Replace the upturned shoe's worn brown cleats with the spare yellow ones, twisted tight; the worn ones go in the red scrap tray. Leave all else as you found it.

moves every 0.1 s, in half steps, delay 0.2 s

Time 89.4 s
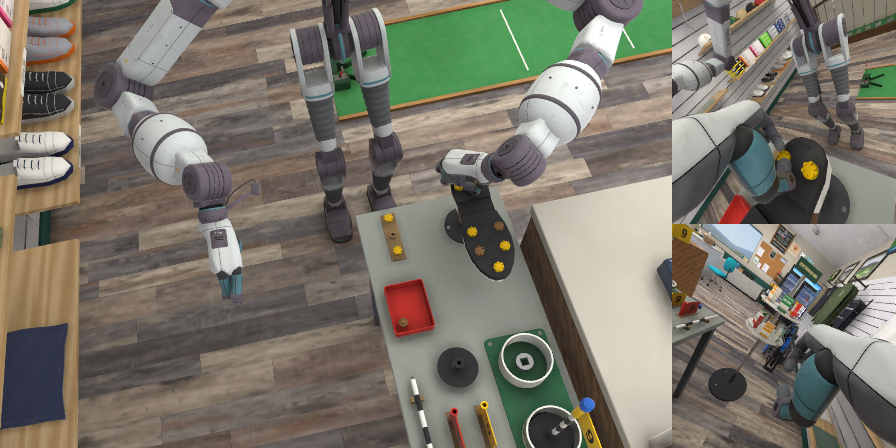C561 R419814384501593463516463408013t524535634i526582636m509554593e341795516 L547829454495600502576505435006t528462634i526425637m509445579e628764520

L504504506501550496500
hold
hold
hold
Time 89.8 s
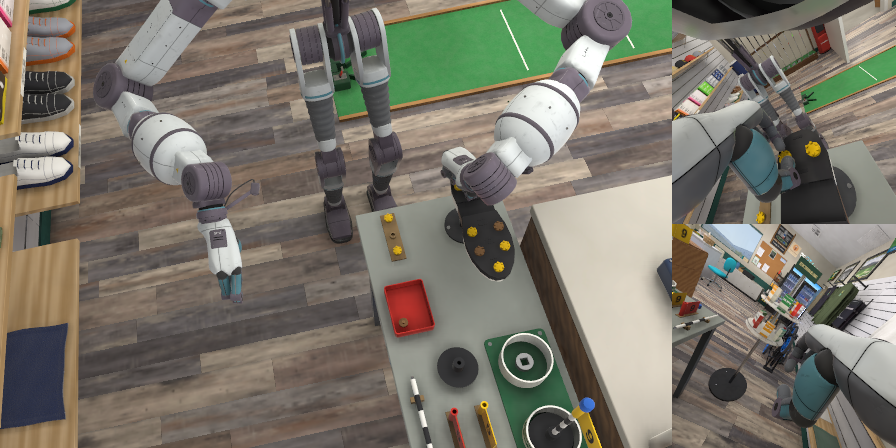C561 R419814385502593463516463408013t524535634i526582636m509554593e341795516 L547829455497600504539504408006t532462634i526425637m509445579e623763512

L503504503501502498500t499474486i506526482m500499500
R500500500 Lt497487494i502513493
Lt499500500i500500501m500501500
Lt500501500i500499500m500501500
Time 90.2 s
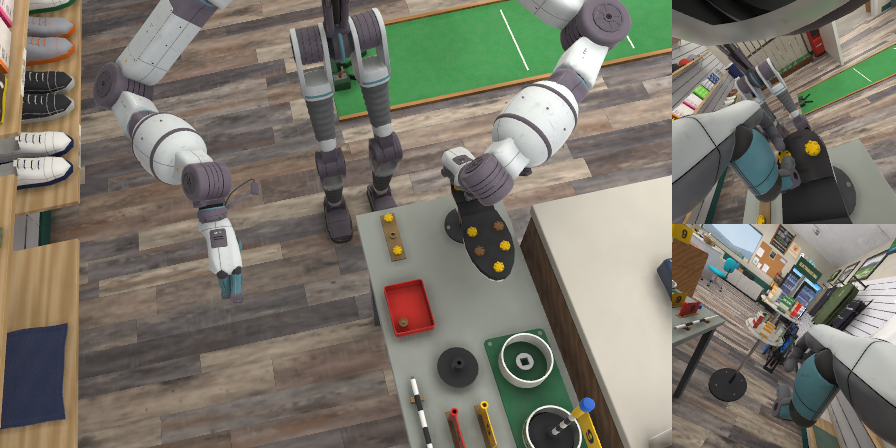C561 R419814385502593463516463408013t524535634i526582636m509554593e341795516 L547829455498600504539504408006t533462634i526426637m509444579e622763511

hold
Lt501501500i500498500
Lt500502500i499497500
Lt499505500i499494500m500500502
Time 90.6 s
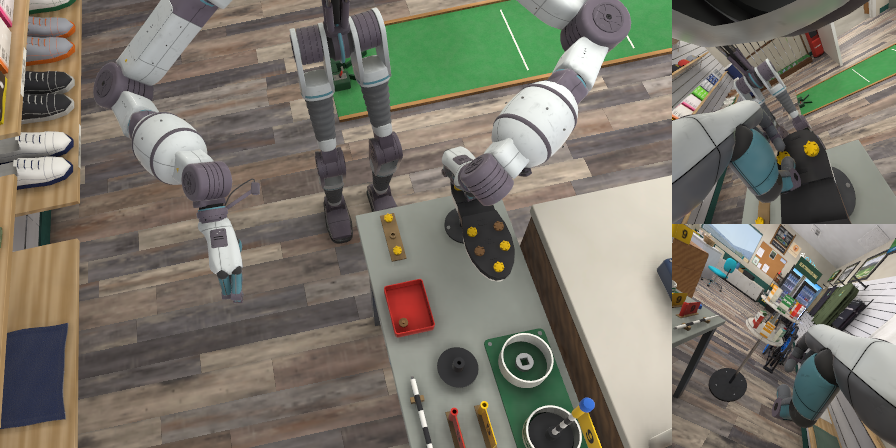C561 R419814385502593463516463408013t524535634i526582636m509554593e341795516 L548830456498600504538504408008t533463634i526424637m509445579e622764511

Lt495507500i499491499m500500507
Lt494504500i500494499m500499509
Lt495500500i500497499m500500508
Lt497499499m500500507
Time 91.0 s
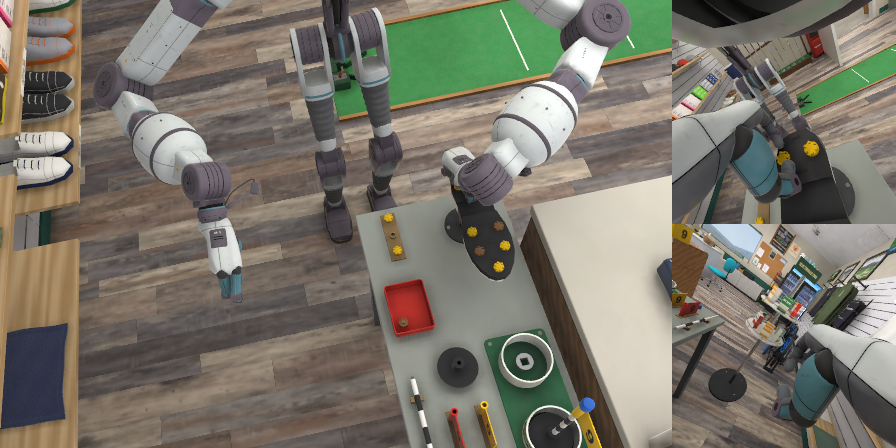C561 R419814385502593463516463408013t524535634i526582636m509554593e341795516 L548830455498600504538504408018t528469634i525416636m509445585e622764511

Lt498499500
L500498500t498500500
L500494500
L503486499m500500501
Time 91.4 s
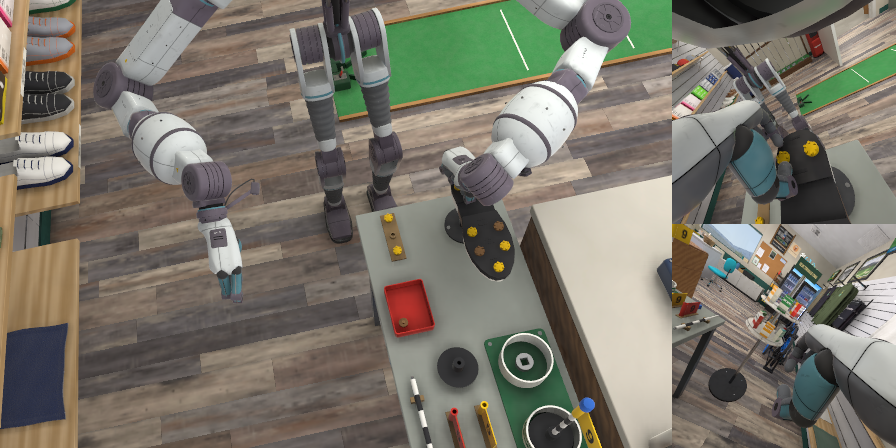C561 R419814385502593463516463408013t524535634i526582636m509554593e341795516 L548830455498600504538504408017t525468633i526415636m509445592e622764511

L504478495
L512472485496496499500
L518470473492492499500
L531474456485488499500e515474505
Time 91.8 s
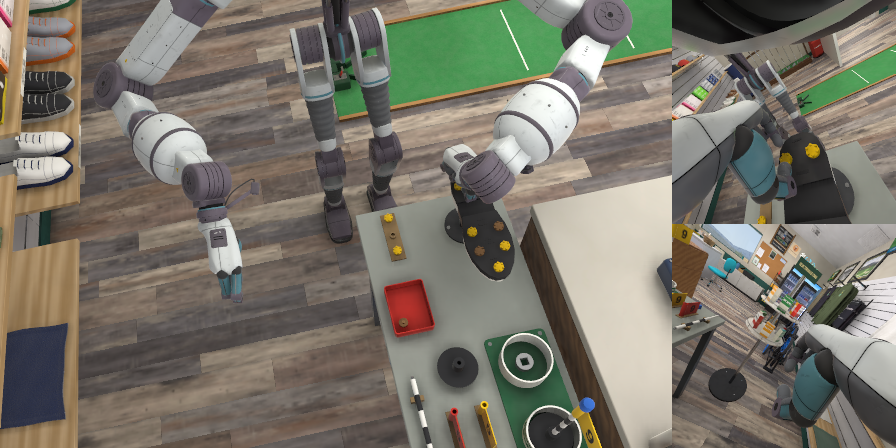C561 R419814385502593463516463408013t524535634i526582636m509554593e341795516 L549825454499600503539503408017t524468633i526415636m509445593e623762511

L540482442480484497500
L550494431487480500500
L556504420501476503500
L551514425511478504500
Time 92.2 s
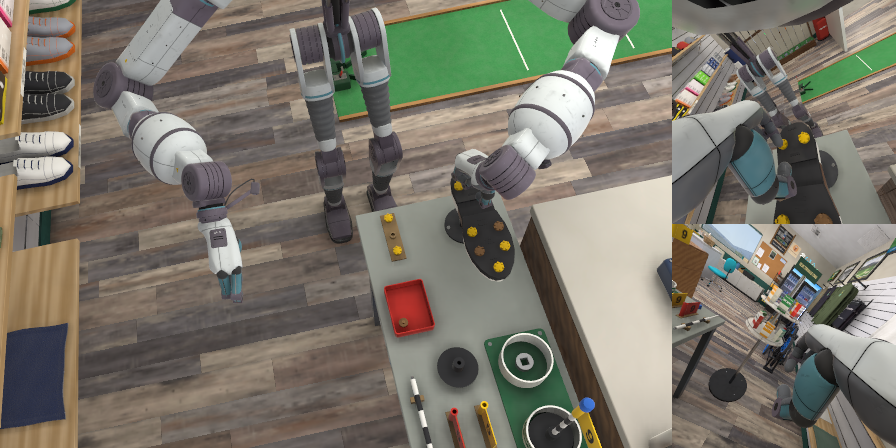C561 R419814385502593463516463408013t524535634i526582636m509554593e341795516 L557821442500600492550493413017t524468633i526415636m509445593e625758512

L540520436516484504500
L527526454512490502500e468504465
L516528472506494500500e477502475
L510524484503496499500
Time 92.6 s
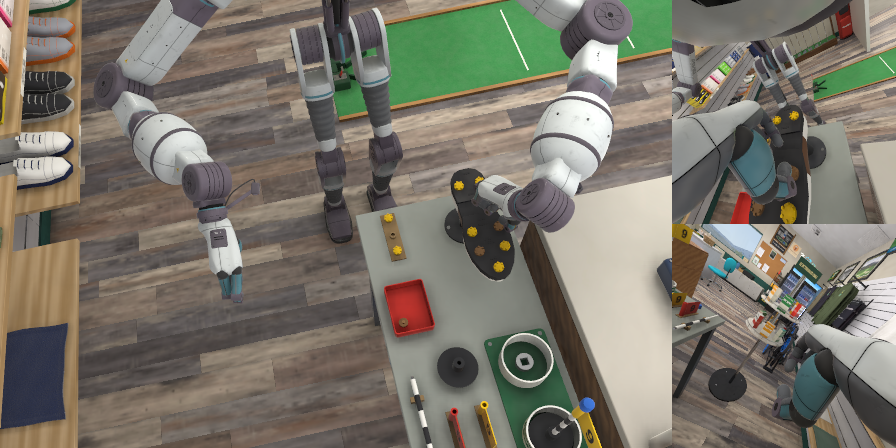C561 R419814384502593463516463408013t524535634i526582636m509554593e341795516 L566825428497600502560504420017t524468633i526415636m509445593e619759505

L506522496
L503514499
hold
hold
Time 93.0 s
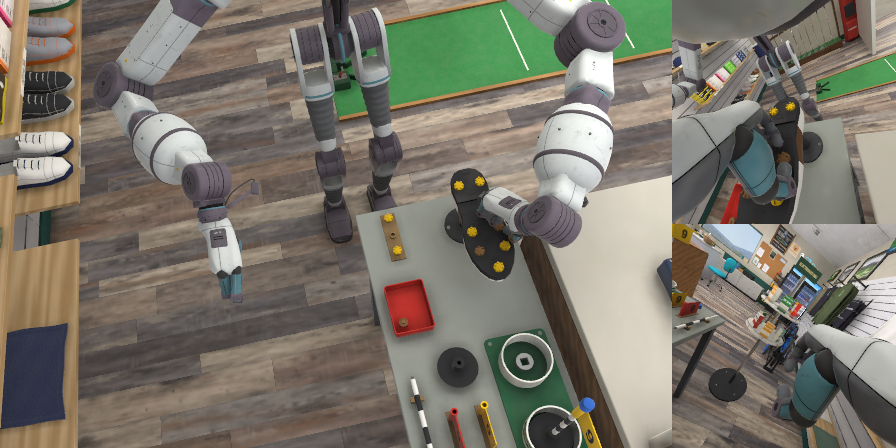C561 R419814385502593463516463408013t524535634i526582636m509554593e341795516 L568830426497600504562505422017t524468633i526415636m509445593e617760503

hold
Lt500499500i500501500
Lt500496500i500505500
Lt500495500
Li501505500
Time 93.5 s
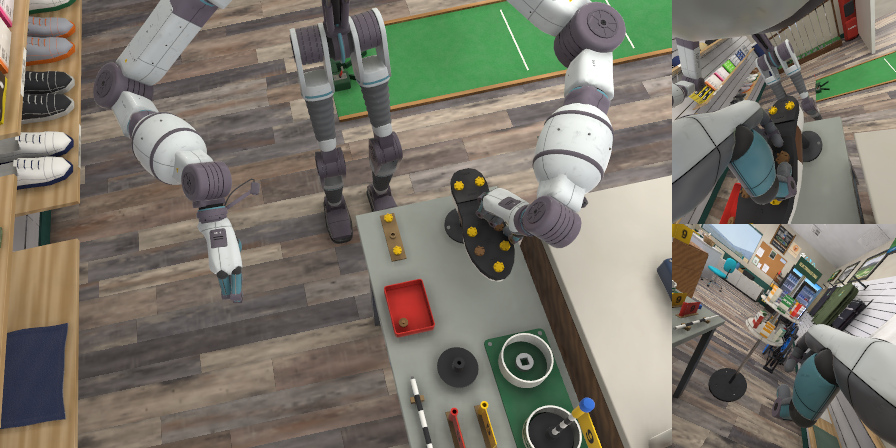C561 R419814385502593463516463408013t524535634i526582636m509554593e341795516 L568830426498600503562504421016t524468633i526416636m509445593e617760503

Li501505500
Lt500499500i501505500
Lt500503500i501505500
Li500505500
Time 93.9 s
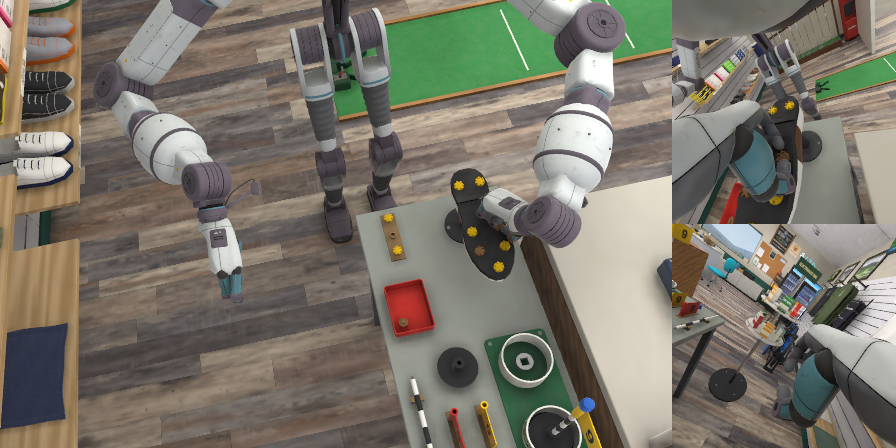C561 R419814385502593463516463408013t524535634i526582636m509554593e341795516 L568830426498600503562504421009t524463634i527423636m509445593e617760503

Lt500499499i500502499
Lt501486495i502512493m500500497
Lt503476489i505521486m500501496
Lt504471485i506526482m500501496
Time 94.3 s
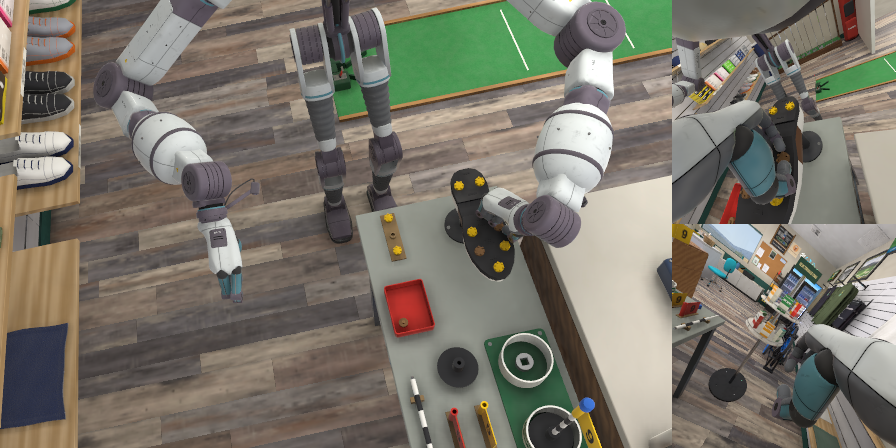C561 R419814385502593463516463408013t524535634i526582636m509554593e341795516 L568830427498600503562504421008t524464633i527426636m509445593e617760503

Lm500500496
L501500498500484500500t504470484i507528481m500500496
L499500497500462500500m500500496
L499500497499438502500m500500496
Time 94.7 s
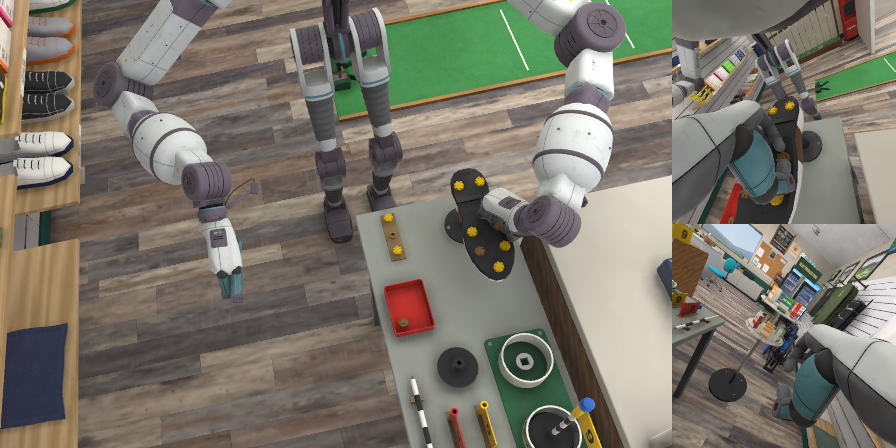C561 R419814385502593463516463408013t524535634i526582636m509554593e341795516 L568830426498600503563504422007t524463634i527425636m509446587e618760504

L499500497499418502500e550508569
L501502498499406502500m500500496
L501502496499404502500
L503502497499404504500e556498592
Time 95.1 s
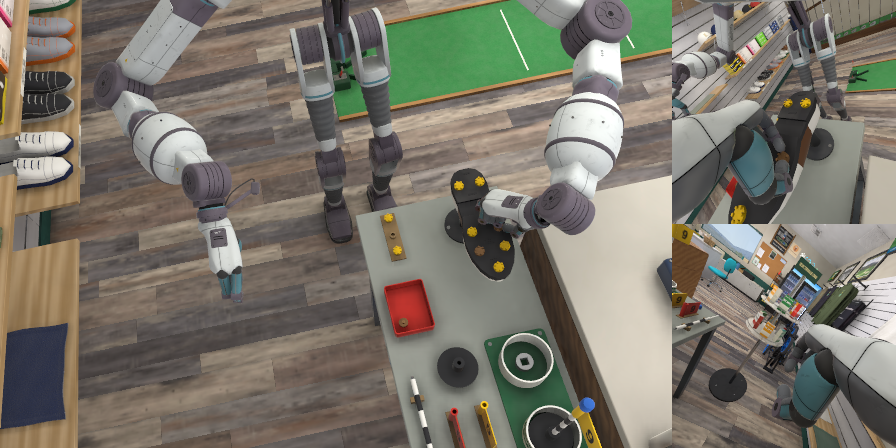C561 R419814385502593463516463408013t524535634i526582636m509554593e341795516 L568830426498600502592503461007t521463634i526426636m509446582e627762517

L503502499499404504500t506470482m500499498
L503502499499410504500
L502502501497422503500
L502502501497428503500e526480556
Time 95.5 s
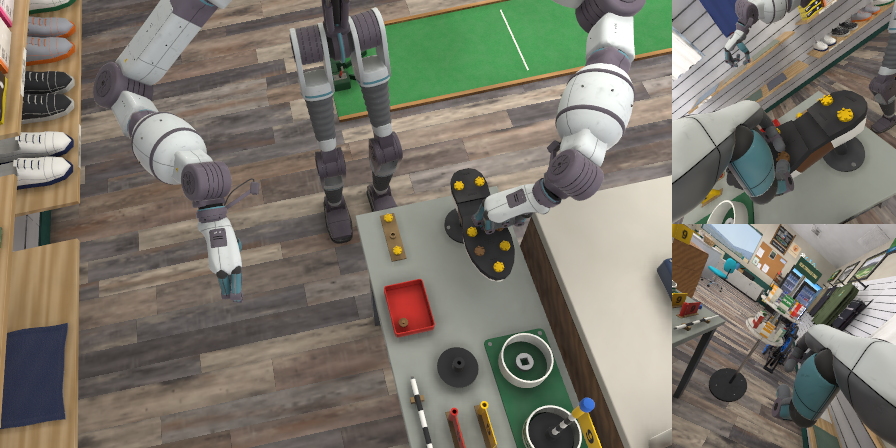C561 R419814385502593463516463408013t524535634i526582636m509554593e341795516 L568830426498600500595502531007t523463634i526426636m509445579e637761534

L502502501499432504500
L502502501499438504500e514502539
L501502503497440501500
L501502503498438499500
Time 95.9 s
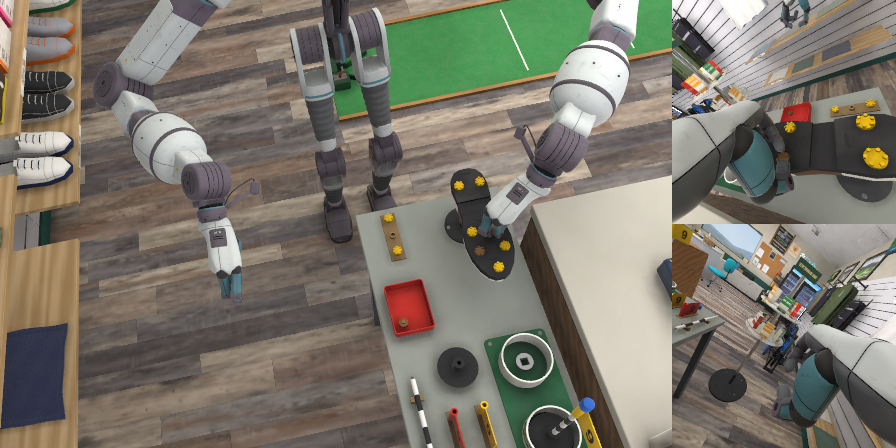C561 R419814385502593463516463408013t524535634i526582636m509554593e341795516 L568830425498600498567503574007t523463634i526426637m509445579e641758544

L501502503500436500500
L501502503499436502500
L501502503498430499500
L501502503498422499500
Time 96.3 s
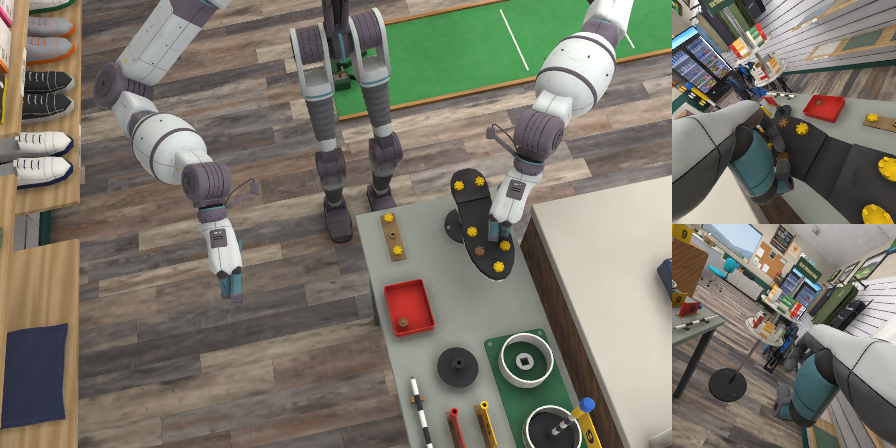C561 R419814385502593463516463408013t524535634i526582636m509554593e341795516 L569829425499600497526503596007t523463634i526426637m509445579e640763547

L501502503500414500500
L499504502500408500500e453558449
L499504502501406498500
L499504502501404498500
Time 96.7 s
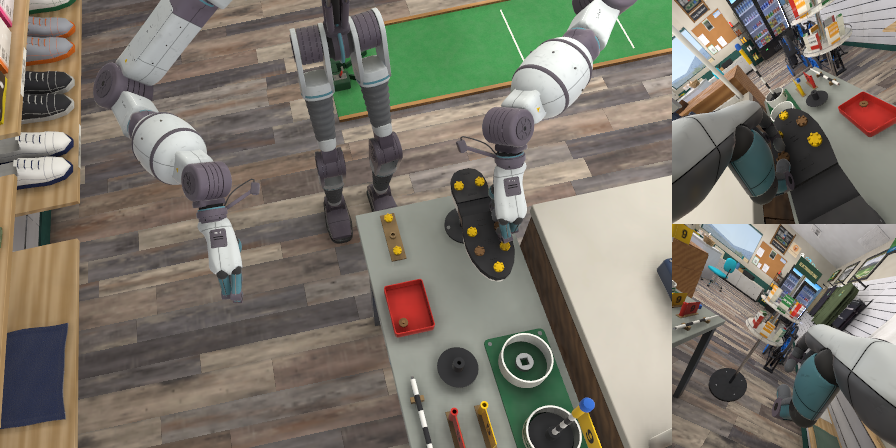C561 R419814385502593463516463408013t524535634i526582636m509554593e341795516 L569829425500600496467503594007t524462634i526426637m509445579e633774541

L499504502501412498500e430554428
L499504502503426497500
L499504502503452497500
L499504502501480498500
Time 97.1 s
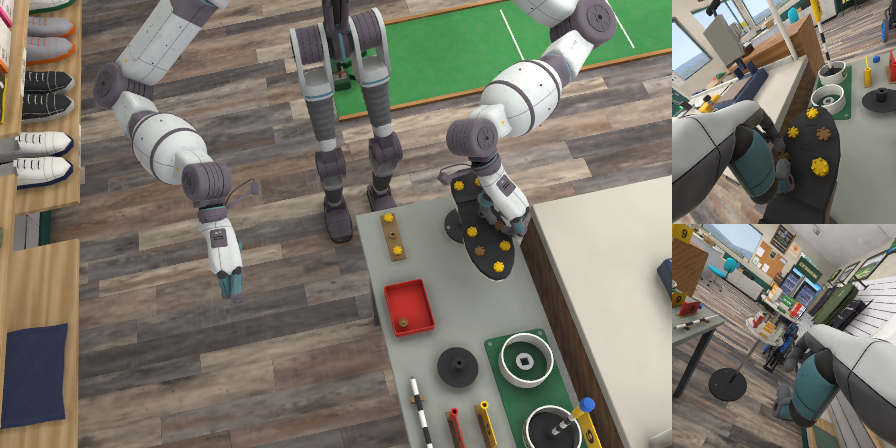C561 R419814385502593463516463408013t524535634i526582636m509554593e341795516 L569829426502600497416504554007t524463634i526426637m509445579e620786527

L499504502501494498500
hold
Lt505471484i506527481
Lt502485493i503514492
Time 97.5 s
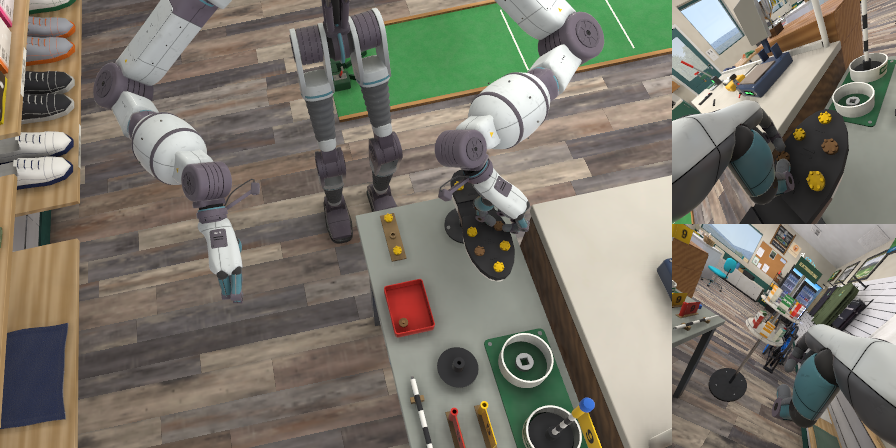C561 R419814385502593463516463408013t524535634i526582636m509554593e341795516 L569829426503600498409504540007t523462634i526426637m509445579e617787525

Lt500501500i500501500
Li500499500
Lt500501500
Lt500502500i499498500
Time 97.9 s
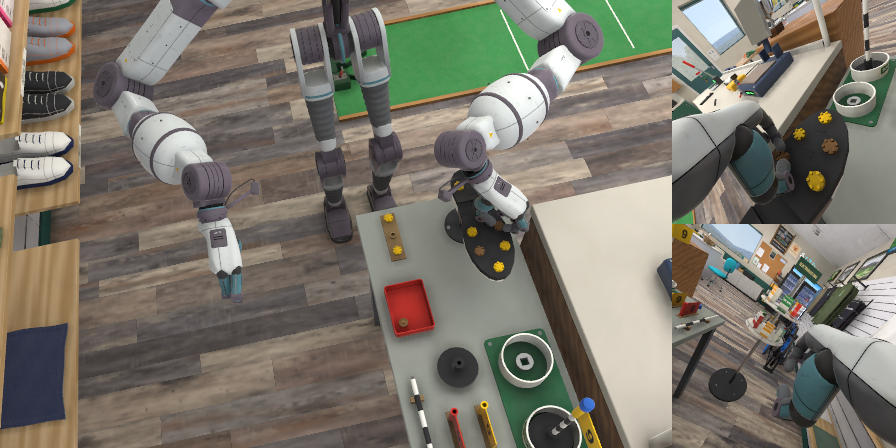C561 R419814385502593463516463408013t524535634i526582636m509554593e341795516 L569829426504600498409504540007t523463634i527426637m509445579e617787525

Lt500502500i499498500
Lt500505500i499494500m500500502
Li499492499m500501507
Lt501501500i500495499m500502509
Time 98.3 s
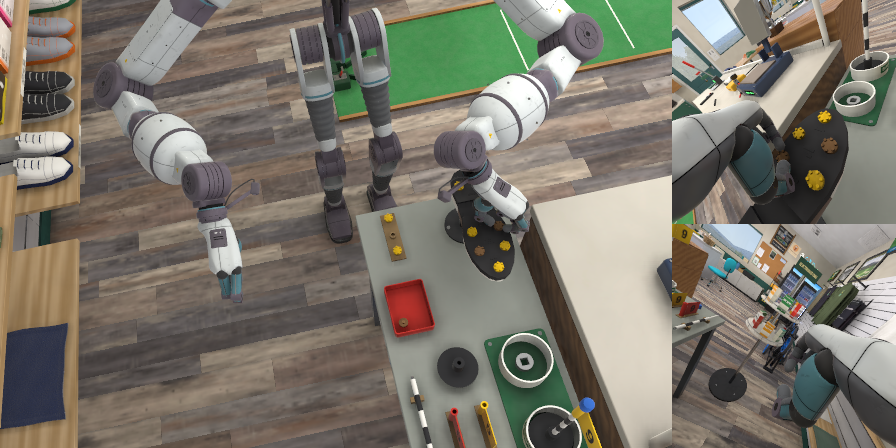C561 R419814385502593463516463408013t524535634i526582636m509554593e341795516 L569830426504600498409504540011t523465634i526423637m509445579e617788525

Lt501498500i500499499m500501509
L500498500500516500500m500500507
L500494500500540500500
L501494498500568500500i500501500e559454549
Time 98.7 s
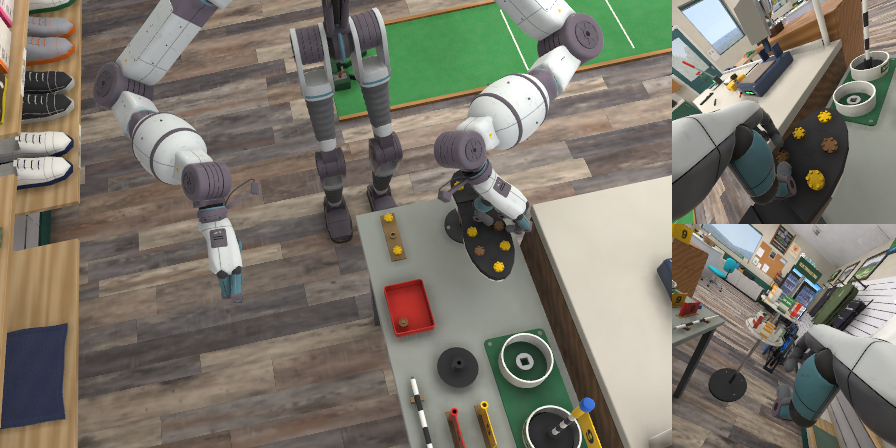C561 R419814385502593463516463408013t524535634i526582636m509554593e341795516 L569830426504600498409504542014t524467634i526417636m509447589e618787526

L501496498500592500500m499499501
L500498500499606502500
L499498502499608504500e570428578
L499498502499600504500
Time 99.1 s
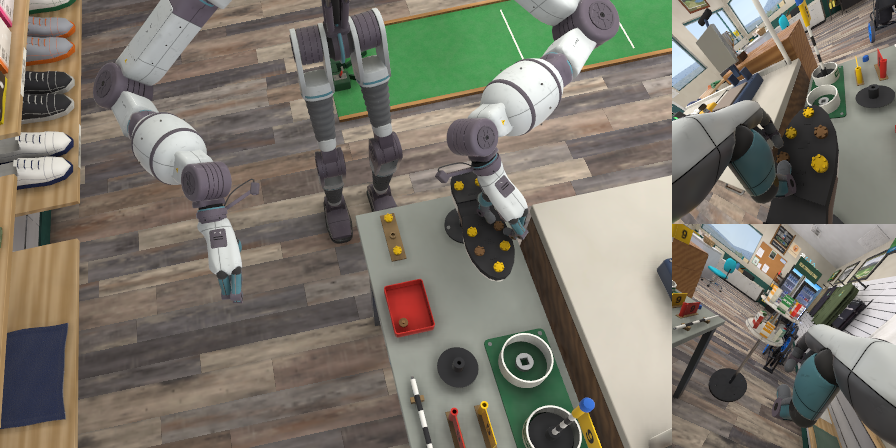C561 R419814385502593463516463408013t524535634i526582636m509554593e341795516 L569829425504600498445504583013t524466634i526418636m508446592e631776538

L500498500499588504500
L499498497500578506500
L501496498500570506500
L501498498499564504500e516452497
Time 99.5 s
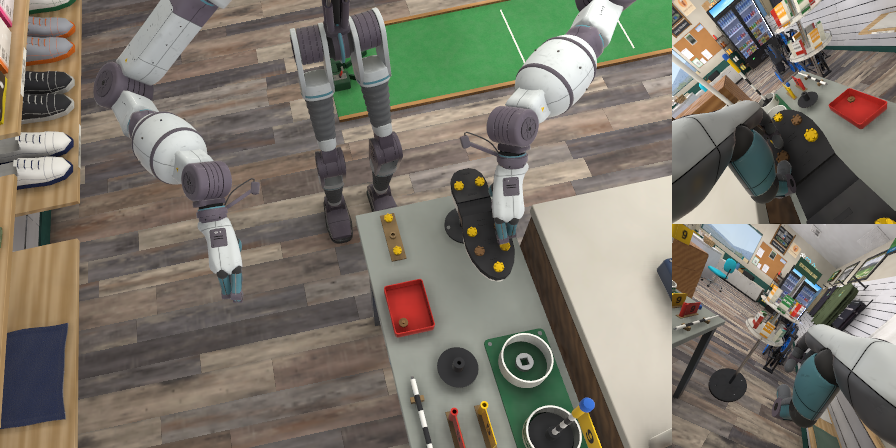C561 R419814385502593463516463408013t524535634i526582636m509554593e341795516 L568829426502600497512503599013t524466634i526418636m508445593e640764546

L501498498499562504500
L501498498501560504500
L500500500501560503500
L501498498501562503500
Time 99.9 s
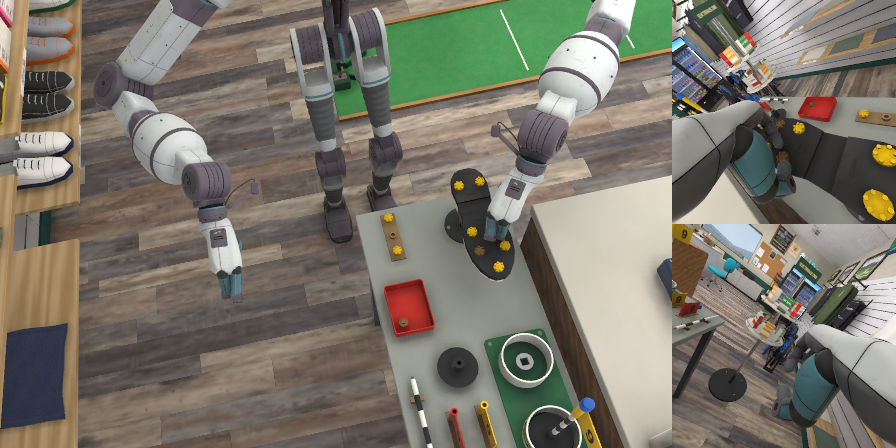C561 R419814385502593463516463408013t524535634i526582636m509554593e341795516 L568829426499600497557503582013t524466634i526418636m508445593e642757544

L499498497501562503500
L497498497502570501500e473530452
L498500499502584501500
L497502501502594501500
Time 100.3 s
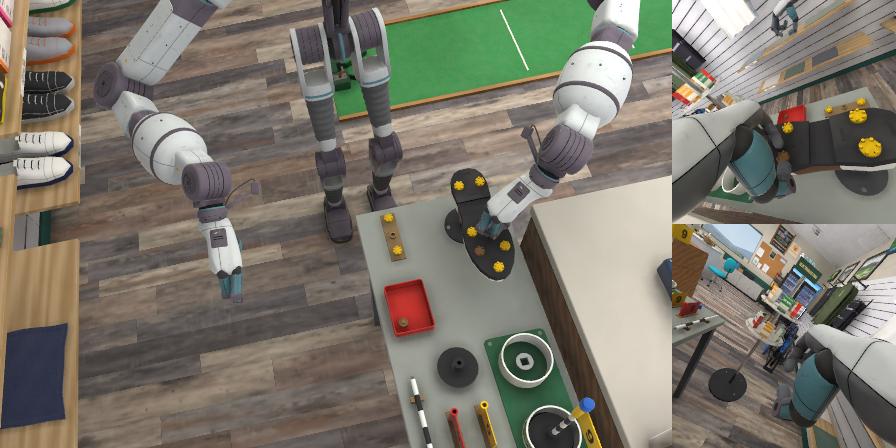C561 R419814385502593463516463408013t524535634i526582636m509554593e341795516 L568829426497600498587504549013t524466634i526418636m508445593e638760537

L496498499501602498500
L496498499503598499500
L496500499503578499500
L498502499503556497500
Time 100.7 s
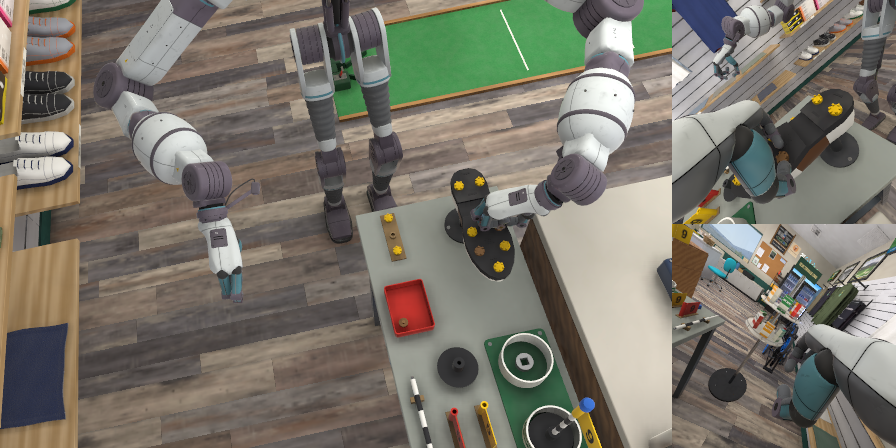C561 R419814385501593463516463408013t524535634i526582636m509554593e341795516 L568829426496600499598504480013t524466634i526418636m508445593e628764519

L498502499503536497500e473490458
L500500500503520499500
L500500500503510499500
hold
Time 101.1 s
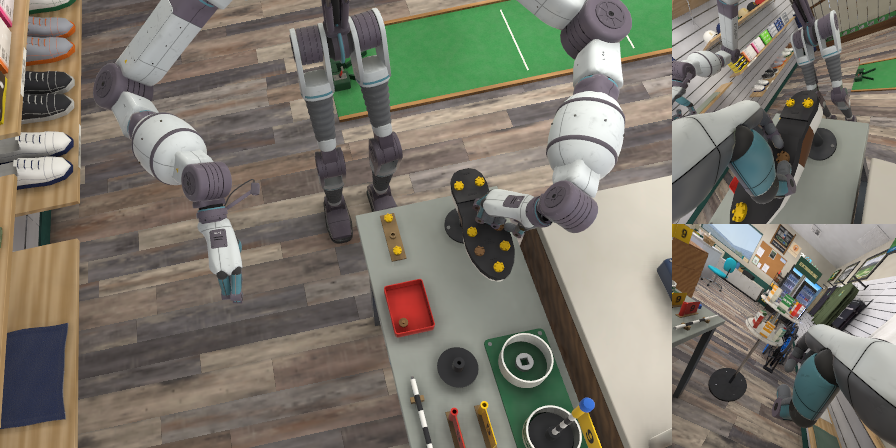C561 R419814385502593463516463408013t524535634i526582636m509554593e341795516 L568829426496600502584504446013t524466634i526418636m508445593e622763510

hold
hold
Lt500498500i501503500
Lt500496500i501505500
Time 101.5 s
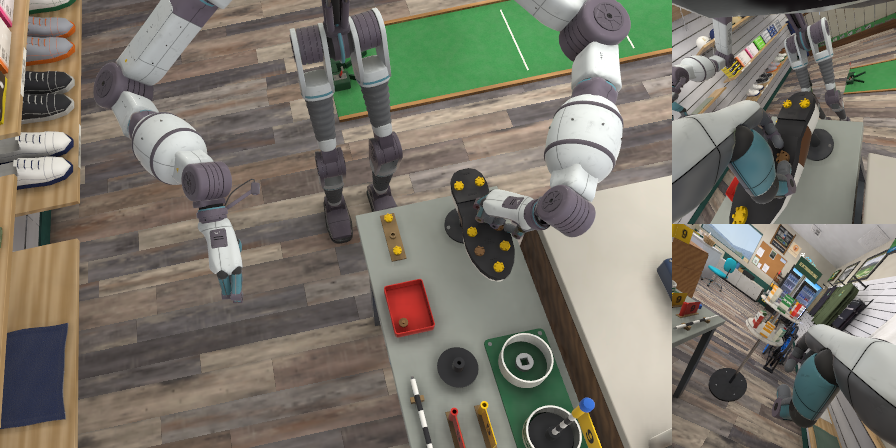C561 R419814385502593463516463408013t524535634i526582636m509554593e341795516 L568829426496600503583505444013t524466634i526418636m508445593e621763510

Li501505500
Lt500497500i500505500
Lt500502499i500505500
Li500505500
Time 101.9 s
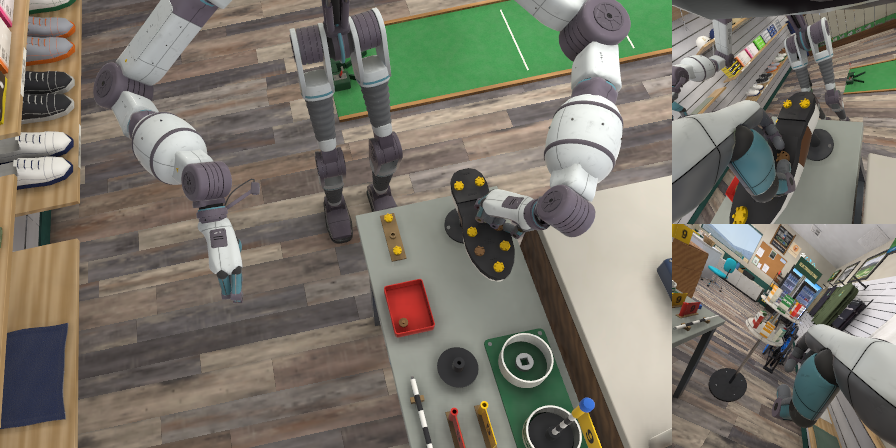C561 R419814385502593463516463408013t524535634i526582636m509554593e341795516 L568829426497600503583504444008t524463634i527423636m508445593e621763510

Lt500500499i500502499
Lt500495498i501504497m501500498
Lt501492498i502506496m501501496
Lt501492497i502508496
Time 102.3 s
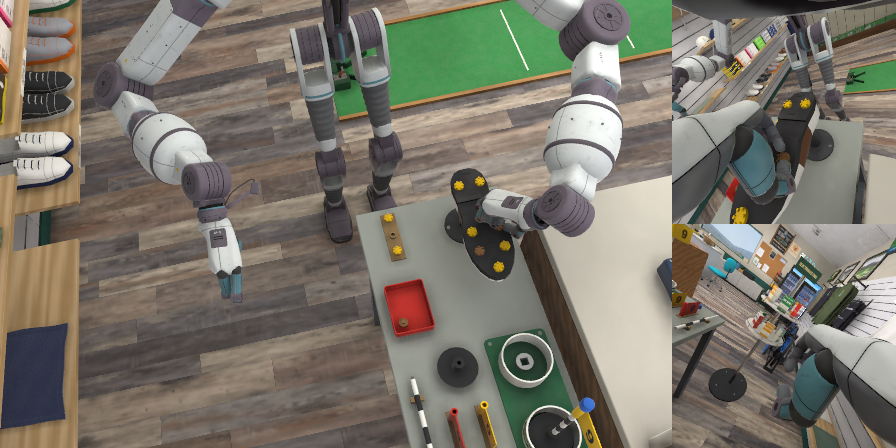C561 R419814385502593463516463408013t524535634i526582636m509554593e341795516 L568829426497600503583504444008t524464633i527426636m508445592e621763510

L500500500500492500500t501495498i501506497m500500496
L502500501498472499500t500498499i500504498m500500496
L502500501498448499500m500500496
L502500501500426500500t499497499m500500496e545502569
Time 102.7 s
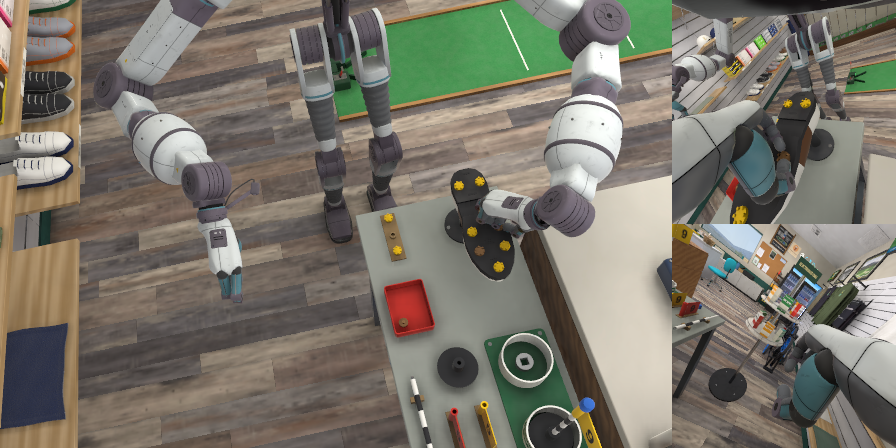C561 R419814385502593463516463408013t524535634i526582636m509554593e341795516 L568829426497600503585504448007t525463633i527426636m509446587e623763512

L502500501499412502500t500496498i501505497m500500496
L503500499497406501500t501495498i501506497m500500496
L502500501497408503500t501494498m500499497e548490590
L502498501497416503500i501507497m500499498
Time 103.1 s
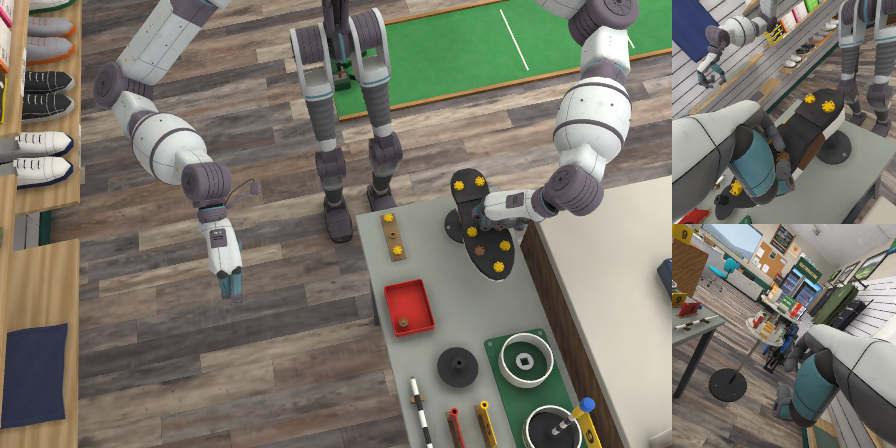C561 R419814385502593463516463408013t524535634i526582636m509554593e341795516 L568829426498600501600502502007t524463633i527425636m509446582e633763528

L502498501497422503500t501493497i501508496m500499498
L502498501497428503500m500499499
L501498503497434503500t501491497i502510496
L501498503497436501500
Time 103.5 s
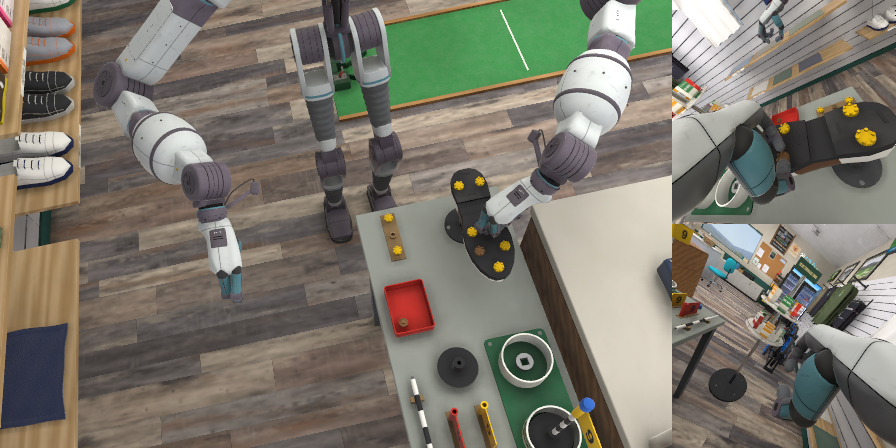C561 R419814385502593463516463408013t524535634i526582636m509554593e341795516 L568829425498600499580503560008t524463633i526425636m509445579e639760541

L501500503497436501500
L499500502500438500500
L499500502500438500500
L499500502498430499500
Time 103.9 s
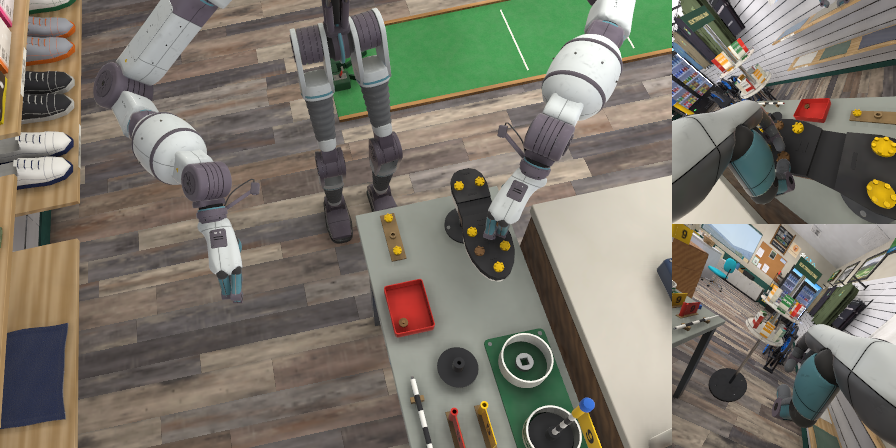C561 R419814385502593463516463408013t524535634i526582636m509554593e341795516 L569829425498600497543504590007t524463633i527425637m509444579e641761546

L499502502498422499500
L499502502498416499500
L499502502501410498500
L499502502501406498500
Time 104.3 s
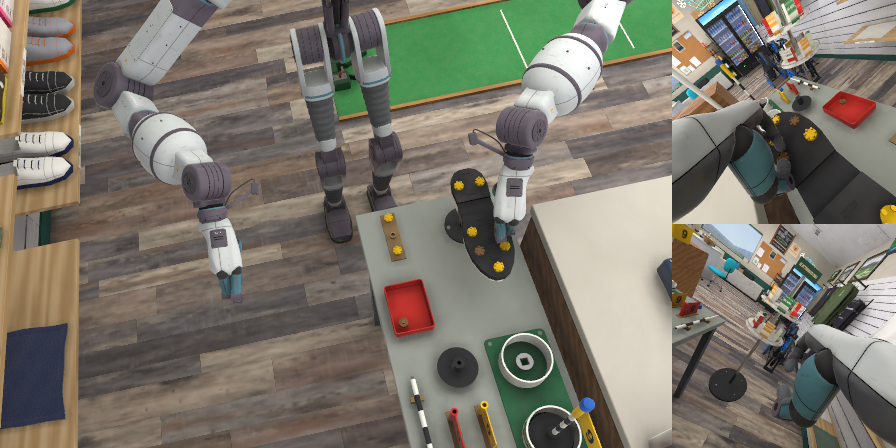C561 R419814385502593463516463408013t524535634i526582636m509554593e341795516 L569829425499600496491504600007t524463634i527425637m509444579e636771545

L499502502501406498500e436562430
L499502502501412496500
L497502501501426496500
L497502501501448496500
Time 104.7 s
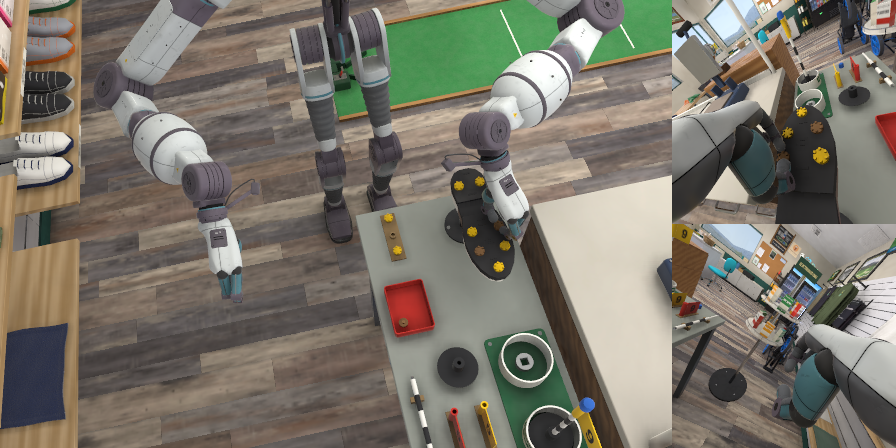C561 R419814385502593463516463408013t524535634i526582636m509554593e341795516 L569829426501600497430503571007t525463634i527425637m509444579e624784533

L497502501503476497500
hold
Lt500493497i501509496
L500502500501500498500i501508496
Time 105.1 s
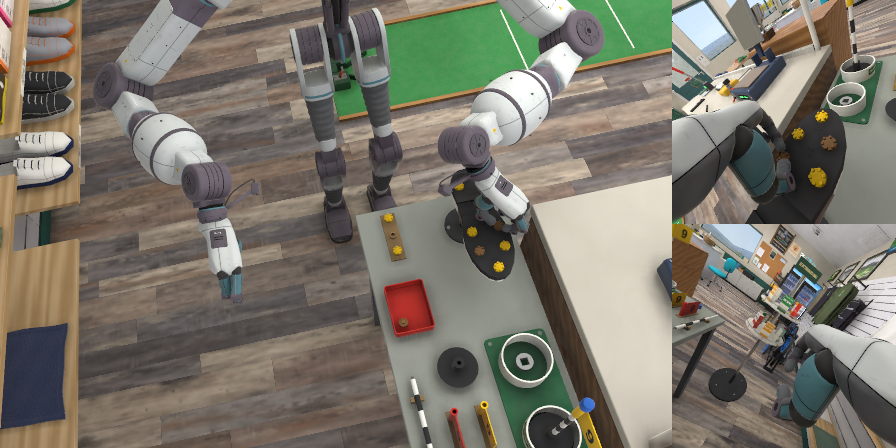C561 R419814385502593463516463408013t524535634i526582636m509554593e341795516 L569829426503600498412503547007t525463634i527425637m509444579e618788527

L500500500
L500496500e503492497
L500492500t500494497i501507496
L500486500t500496498i501505497
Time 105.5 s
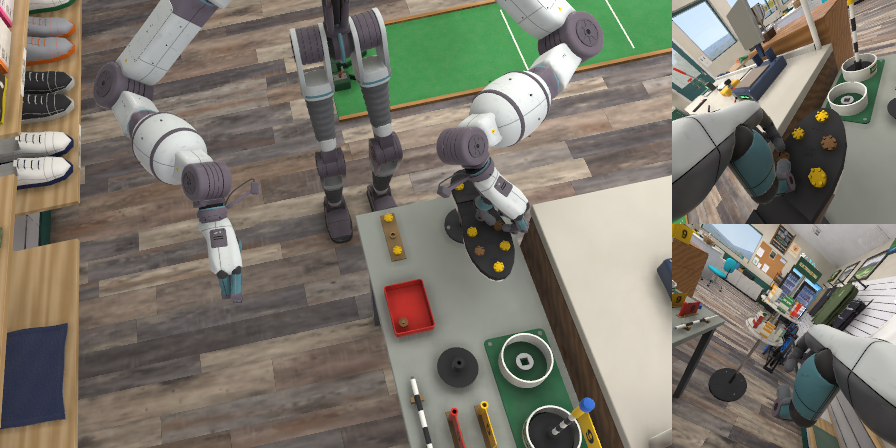C561 R419814385502593463516463408013t524535634i526582636m509554593e341795516 L569829426503600498412504547008t525463634i526425637m509444579e618788527

L500484500t500497499m500500501
L500480500i501504498m500501502
L500482500m500501502
L500486500t500496498m500500502
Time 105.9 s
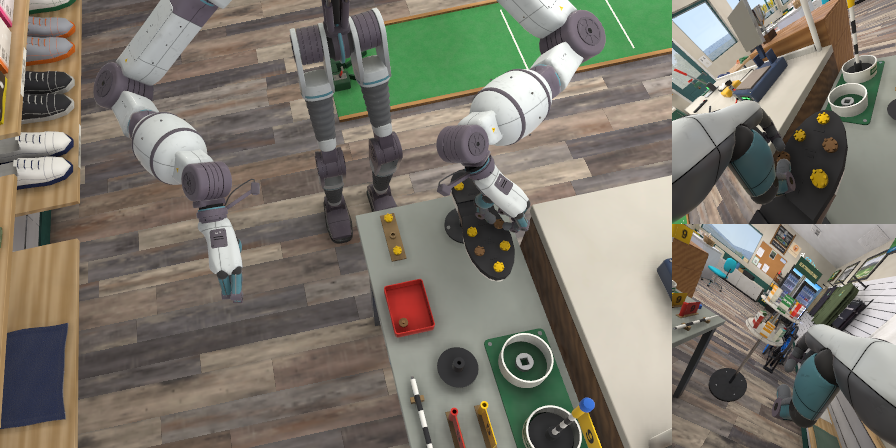C561 R419814385502593463516463408013t524535634i526582636m509554593e341795516 L569826426504600498412504547008t524463634i527426636m509444579e619786526

L500490500
hold
hold
hold
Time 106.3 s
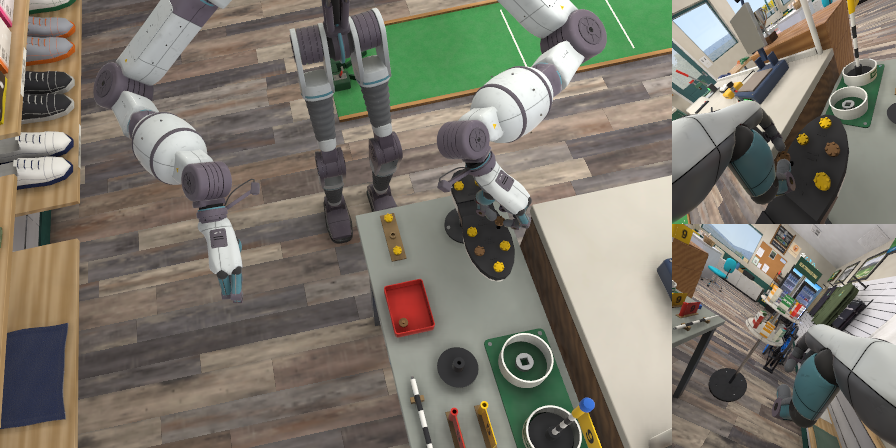C561 R419814385502593463516463408013t524535634i526582636m509554593e341795516 L569823426504600498412504547008t524463633i527426636m509445582e619786525

L493492495
L483482489498502499500
L465484479494504500500
L450492469488506498500e477506470
L437504462478508496500e473512473
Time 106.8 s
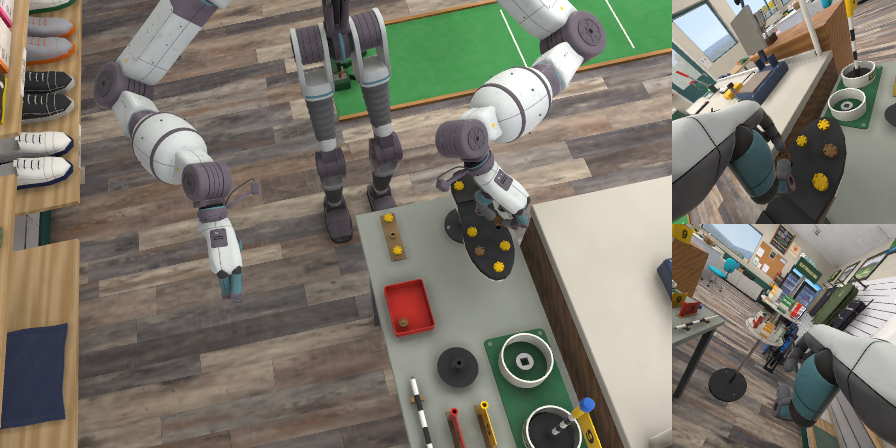C561 R419814385502593463516463408013t524535634i526582636m509554593e341795516 L567821424504600497412505548008t524463633i527426636m509445582e616786522

L429514460468510495500e472520484
L426530458463514495500m500501501e470530494
L425540456463516495500t500495498i501505498e467534497
L420554452474518497500m500500499e460534488
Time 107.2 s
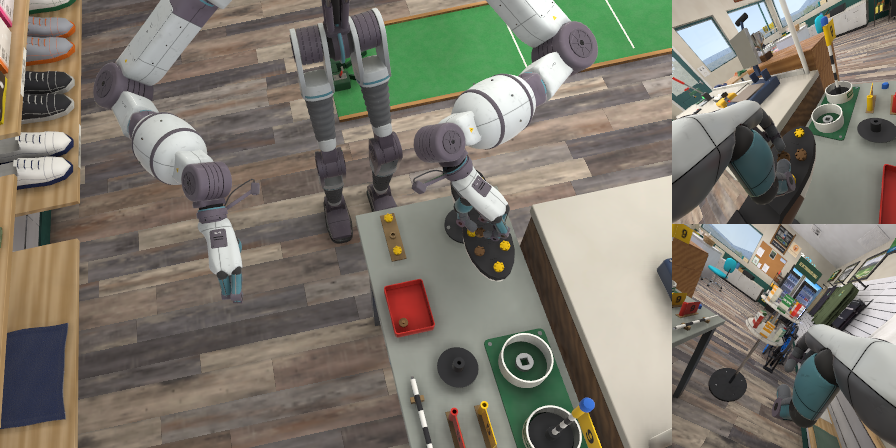C561 R419814385502593463516463408013t524535634i526582636m509554593e341795516 L553822415506598479416516552008t524463633i527426636m509445582e610790518

L415564448487522495500t500494497i501506497m500499497e448528473
L413570445503520491500e436520454
L418570445516518486500t500493497i501507496e422510438
L425568449523514483500m500500499e419504435
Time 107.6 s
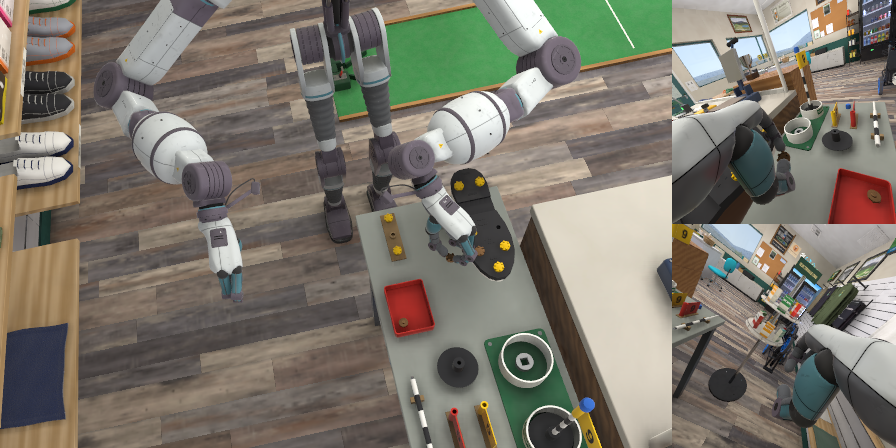C561 R419814385502593463516463408013t524535634i526582636m509554593e341795516 L535834404506594465425527560008t524463633i527426636m509445580e599796511

L435566455523512483500e419502441
L450562467515508488500i501507497e433506461
L464552476508506495500e451506478
L479544488e469510491
